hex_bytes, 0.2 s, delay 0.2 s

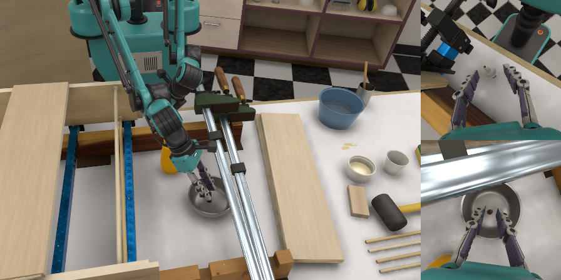R 43 840 663, 46 87 -16, -32 0 -95, 27. L -141 833 995, -45 84 31, 56 0 83, 60. Camera 892, 4 69 72, 100 -6 0

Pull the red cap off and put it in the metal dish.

8427F460F800800800A2A8017EA5E78008008007B8
